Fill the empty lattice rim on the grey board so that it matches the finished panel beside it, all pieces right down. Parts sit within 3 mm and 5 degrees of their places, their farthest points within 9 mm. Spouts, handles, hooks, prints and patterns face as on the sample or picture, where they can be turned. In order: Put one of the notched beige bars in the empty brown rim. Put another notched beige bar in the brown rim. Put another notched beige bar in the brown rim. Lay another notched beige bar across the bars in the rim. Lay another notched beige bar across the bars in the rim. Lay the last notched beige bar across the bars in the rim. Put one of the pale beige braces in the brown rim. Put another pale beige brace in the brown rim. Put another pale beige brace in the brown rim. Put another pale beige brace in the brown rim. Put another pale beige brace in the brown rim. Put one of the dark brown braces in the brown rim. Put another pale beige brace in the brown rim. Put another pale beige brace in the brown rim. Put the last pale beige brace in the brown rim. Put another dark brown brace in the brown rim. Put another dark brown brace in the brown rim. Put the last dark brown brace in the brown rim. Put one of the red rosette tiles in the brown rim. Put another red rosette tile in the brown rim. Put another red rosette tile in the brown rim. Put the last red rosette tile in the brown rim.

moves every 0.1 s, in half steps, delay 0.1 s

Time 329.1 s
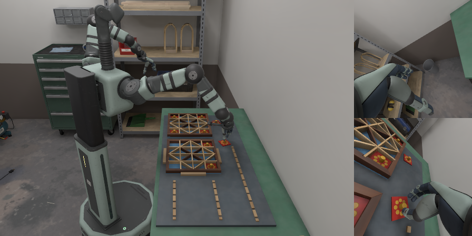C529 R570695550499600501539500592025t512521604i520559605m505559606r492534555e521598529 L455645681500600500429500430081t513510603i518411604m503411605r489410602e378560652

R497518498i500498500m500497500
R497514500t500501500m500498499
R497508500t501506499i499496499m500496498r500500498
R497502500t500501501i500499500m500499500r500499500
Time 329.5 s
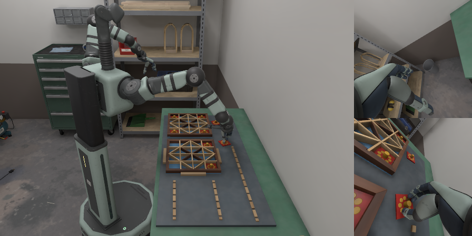C529 R570700550500600500538500592023t512521604i520557605m505557605r492534555e522600529 L455645681500600500429500430081t513510603i518411604m503411605r489410602e378560652

Rt500502500i500498500m500498500r500500499
Rt500498501i500501501m500501501r500500501
Rt500502500i500497500m500498500
Rt500504500i500494500m500496500
Rt500505500m500495500
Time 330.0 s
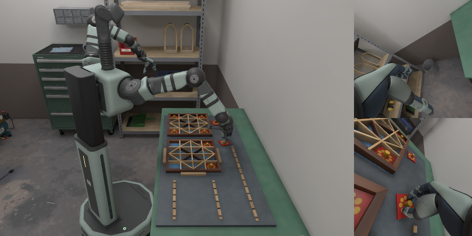C529 R570700550500600500538500592018t513523605i520554606m505555605r492534555e522601529 L455645681500600500429500430081t513510603i518411604m503411605r489410602e378560652

Rt500505500i500494500m500495500
Rt500504500i500494500m500495500
Rt500505500i500494500m500495500
Rt500502499i500498499m500500499
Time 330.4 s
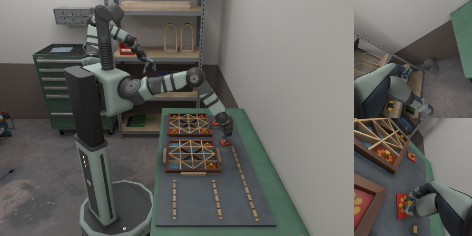C529 R570700550500600500538500592008t513528605i520548606m505549606r492534555e522601529 L455645681500600500429500430081t513510603i518411604m503411605r489410602e378560652

Rt501506498i499497498m500498499r500500499
Rt501508497i499497498m500497498r500500497
Rt501508498i499496499
Ri499495499
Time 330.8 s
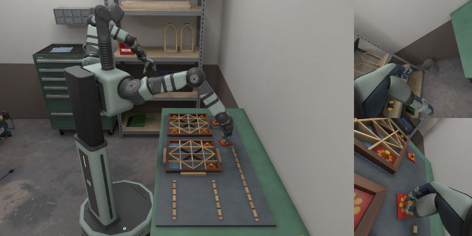C529 R570700550500600500538500592007t513529604i520548606m505549605r492534553e522601529 L455645681500600500429500430081t513510603i518411604m503411605r489410602e378560652

Rr500500498
R497492500r500500498
R497484500
R497476500r500500498
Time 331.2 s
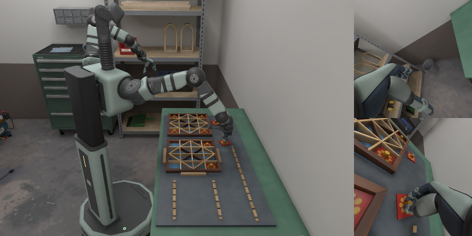C529 R570699550500600500538500592006t513529605i520547606m505549605r492534551e521600529 L455645681500600500429500430081t513510603i518411604m503411605r489410602e378560652

R497472500
R487464500500494500500
R471456498502486501500r500501499
R451460494500478503500
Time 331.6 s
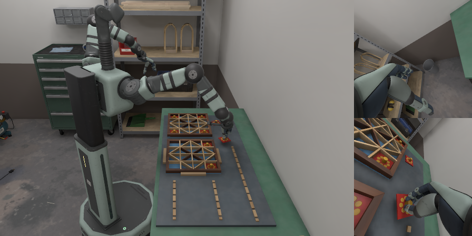C529 R568693549500600500536500593006t513529605i520547606m505549605r492534549e520596529 L455645681500600500429500430081t513510603i518411604m503411605r489410602e378560652

R432474492499470504500
R423488490498464506500
R423496490498462506500
R423498490499462504500
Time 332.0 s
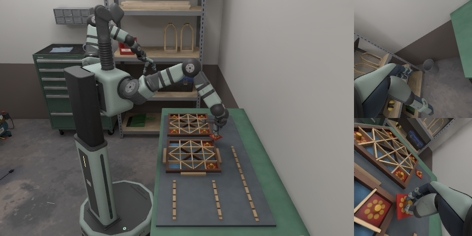C529 R554688547497600499513502599006t513529605i520547606m505549605r492535549e517590531 L455645681500600500429500430081t513510603i518411604m503411605r489410602e378560652

R421498490501464506500
R421498490499464507500
R422498489498464506500
R422498489498464506500e496492527
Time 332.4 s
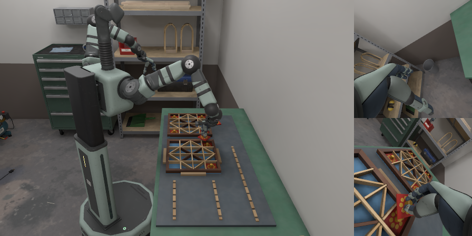C529 R536688545493600496483502598006t513529605i520547606m505549605r492535549e516587537 L455645681500600500429500430081t513510603i518411604m503411605r489410602e378560652

R421498490498462506500
R422498492498462506500
R421498490498462506500
R423498490499464504500
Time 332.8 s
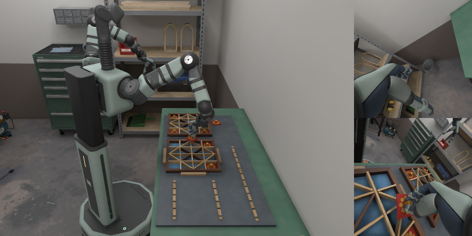C529 R521688543491599493459503591006t513529605i520547606m505549605r492535549e516586542 L455645681500600500429500430081t513510603i518411604m503411605r489410602e378560652

R422498489499464504500
R425500491498466506500
R432504492498468506500
R447510493499474504500
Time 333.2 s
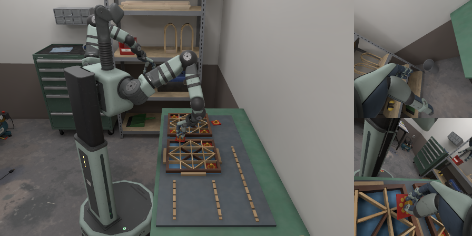C529 R505688540489599490437501578006t513529605i520547606m505549605r492535549e514587553 L455645681500600500429500430081t513510603i518411604m503411605r489410602e378560652

R464514494500482503500
R480512497
R490510497500496500500
R496508499
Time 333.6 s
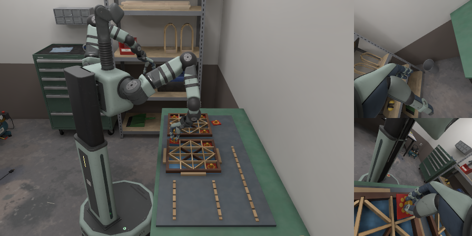C529 R499691539489599488429500570006t513529605i520547606m505549605r492535549e515590559 L455645681500600500429500430081t513510603i518411604m503411605r489410602e378560652

hold
hold
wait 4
R498502499500500503500
R498508499499498504500
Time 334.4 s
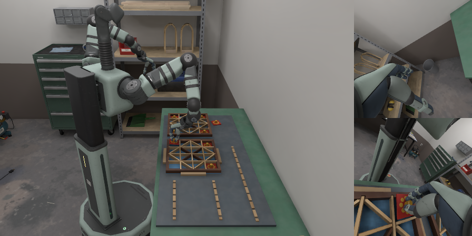C529 R499692539489599488428500570006t513529605i520547606m505549605r492535549e515591560 L455645681500600500429500430081t513510603i518411604m503411605r489410602e378560652

R497512500
R499512502
R502506504
R503502505501500498500
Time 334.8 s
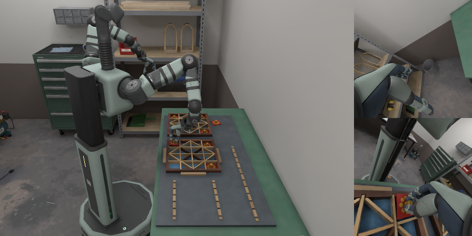C529 R499695540487598488428499569006t513529605i520547606m505549605r492535549e516594559 L455645681500600500429500430081t513510603i518411604m503411605r489410602e378560652

R500504503507500491500
R497508498514500486500
R494508495518500484500
R492506494514500486500
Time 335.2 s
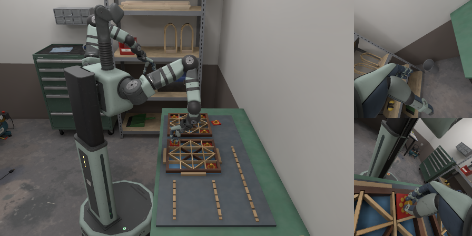C529 R499696540492599493428499569006t513528605i521547606m505549605r492535549e517594557 L454645681500600500429500430081t513510603i518411604m503411605r489410602e378560652

R494504495507500491500
hold
hold
hold
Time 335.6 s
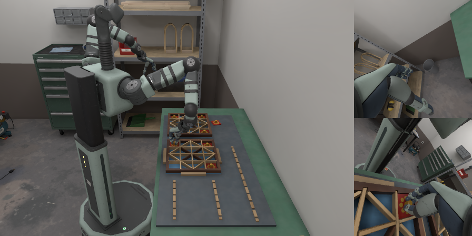C529 R499697540499600500428500569006t513529605i521547606m505549605r492535549e518595554 L455645681500600500429500430081t513510603i518411604m503411605r489410602e378560652

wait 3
R497502500t502513496i498492497m500495499r500501500
R497508500t503520492i497489495m500492497r500501499
R498510499t503521491i497488495m499491496
R498508499
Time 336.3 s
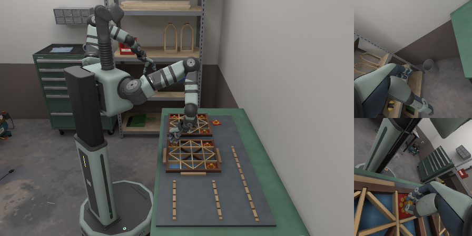C529 R499698540499600500428499569005t513529604i520546606m505549605r492535549e519595554 L455645681500600500429500430081t513510603i518411604m503411605r489410602e378560652

R498506499r500501499
R497504500t502515494i498491496m500493496r500500499
R497502500t501505499i499497499m500498499r500499500
Rt501500500i500501500m501501500r500499501
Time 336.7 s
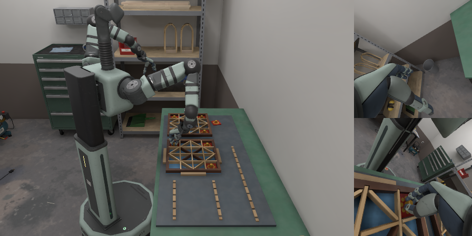C529 R499699540499600500428499569004t513530604i521546605m504548605r492536547e519597553 L455645681500600500429500430081t513510603i518411604m503411605r489410602e378560652

Rt501500500r500500501
Rt500500499i500501500m500501501
Rt500500499i500502500m500501500
Rt500498500i500504500m500503500
Rt500493500i500509499m500507499r500499502
Rt500492500i500512499m500510499r500499504
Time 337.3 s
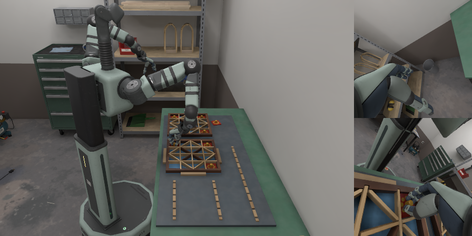C529 R499700540499600500428500569011t513527604i521550606m505551605r492536548e519597553 L455645681500600500429500430081t513510603i518411604m503411605r489410602e378560652

Rt500495500i499508500m500510500r500499505
Ri499503500m500509501r500499504
Ri499501501r500499503
Rm501507502
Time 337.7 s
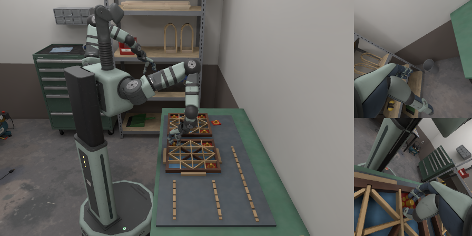C529 R499700539499600500428500569024t513521604i520558605m505557604r492534553e519597553 L455645681500600500429500430081t513510603i518411604m503411605r489410602e378560652

hold
Rr500500501
Rm500506502
hold
R498498503i501500500m499507502
R498488503t500499500
R498474506
R503462510500504500500m500502500
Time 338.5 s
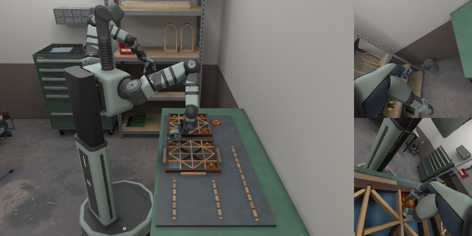C529 R499699539499600500428499569027t513520604i520558606m505562606r492534555e519596553 L455645681500600500429500430081t513510603i518411604m503411605r489410602e378560652

R513456516500510500500m500496499
R535464536500522500500m500494499
R553478555500532500500
R563490563501538498500
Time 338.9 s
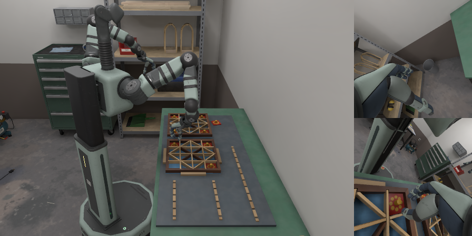C529 R503691544499600500434500575027t513520604i520558606m505561606r492534555e515588554 L454645681500600500429500430081t513510603i518411604m503411605r489410602e378560652

R563496566501538498500e497492498
R564498567500540500500e499498502
R564500567500540500500
R563498566501540498500
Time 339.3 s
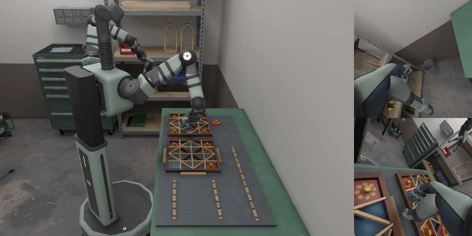C529 R517690558499600500457500590026t513520604i520558606m505559606r492534555e514585553 L455645681500600500429500430081t513510603i518411604m503411605r489410602e378560652

R563498566501538498500
R564498564500538500500
R566500565500540500500
R563498566501540498500
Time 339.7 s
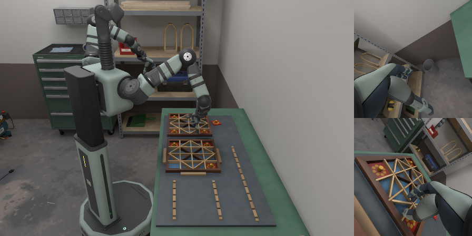C529 R533690574499600500488500599026t513520604i520558606m505559606r492534555e513585555 L455645681500600500429500430081t513510603i518411604m503411605r489410602e378560652

R561498564501538498500
R563498563500538500500
R564498564500538500500
R563498566500538500500
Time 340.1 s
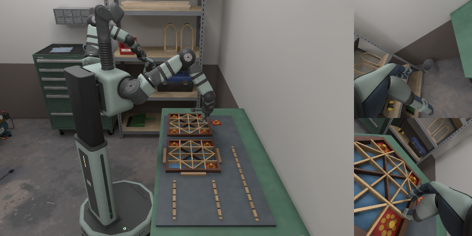C529 R545690586499600500513500599026t513520604i520558606m505559606r492534555e512586559 L455645681500600500429500430081t513510603i518411604m503411605r489410602e378560652

R561500564501538498500
R558504559500536497500
R551508551498532499500
R537514537500524500500
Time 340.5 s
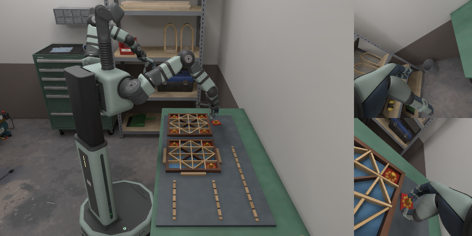C529 R558690600500600500540500592026t513520604i520558606m505559606r492534555e512589565 L455645681500600500429500430081t513510603i518411604m503411605r489410602e378560652

R521518522501514498500
R508516509501506498500
R502510501
R498504499500502500500
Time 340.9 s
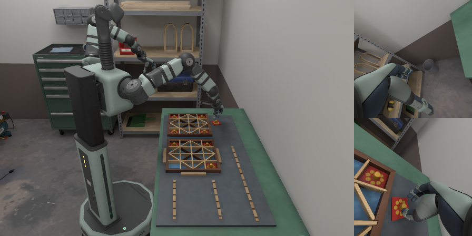C529 R564694606500600501551500586026t513520604i520558606m505559606r492534555e513594569 L455645681500600500429500430081t513510603i518411604m503411605r489410602e378560652

hold
hold
hold
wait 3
R500508497
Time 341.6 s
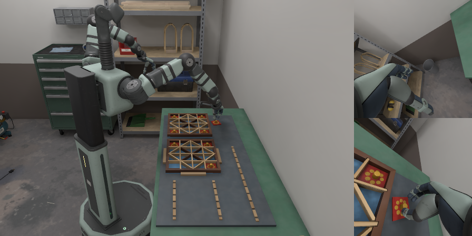C529 R564695606500600500551500586026t513520604i520558606m505559606r492534555e513594569 L455645681500600500429500430081t513510603i518411604m503411605r489410602e378560652

R501516496500500497500
R501520496
R498518499i500498500m500498500
R498514499m500498499
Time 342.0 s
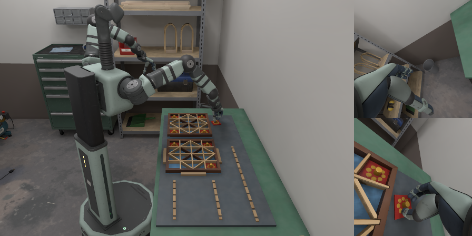C529 R565698606501600500551499586026t513520604i520558606m505559606r492534555e514597569 L455645681500600500429500430081t513510603i518411604m503411605r489410602e378560652

R498508499t500505499i499496499m500497499r500500499
R498502499t500502500i499500500m500499500r500501500
Rt500502500i500499500m500499500
Rt500503500i500497500m500498500r500500498
Rt500501501i500497500r500499500
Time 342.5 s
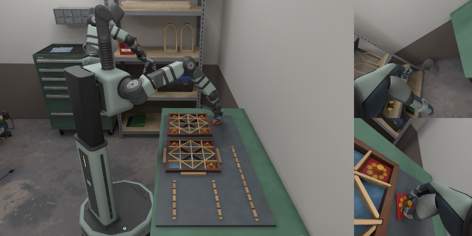C529 R565700606501600500551499586021t513522604i520556605m505556605r492534555e514598569 L455645681500600500429500430081t513510603i518411604m503411605r489410602e378560652

Rt500503500i500495500m500496500
Rt499503500i500495500m500496500r500500501
Rt500504500i500495500m500496500
Rt500504500i500495500m500496500
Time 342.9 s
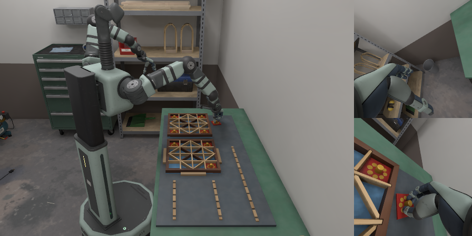C529 R565700606501600500551499586012t513526604i520550605m505552605r492533555e514598569 L455645681500600500429500430081t513510603i518411604m503411605r489410602e378560652

Rt500504500i500495500m500496500
Rt500499500i500500499m500496500
Ri500500499m500495500
Rt500505499i499496499m500499499
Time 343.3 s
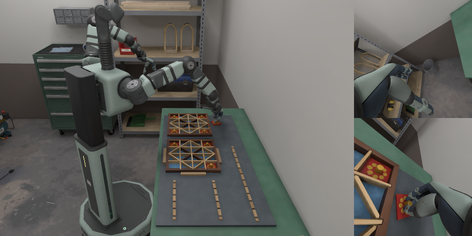C529 R565700606501600500551499586008t513527605i520547606m505548605r492534555e514598569 L454645681500600500429500430081t513510603i518411604m503411605r489410602e378560652

Rt501510498i499494499r500500498
Rt500507498i499496499m500501499
Rm500499499r500500497
Ri499496499m500498499
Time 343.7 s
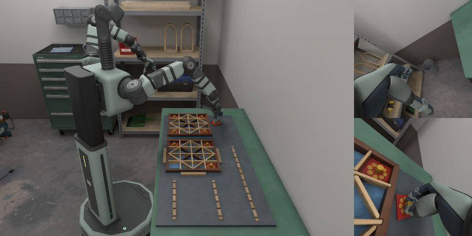C529 R565700606501600500551499586007t512528604i520547606m505549605r492534553e514598569 L455645681500600500429500430081t513510603i518411604m503411605r489410602e378560652

Rt501506499r500500498
R498490499r500501498
R498478499
R497470500t502506498
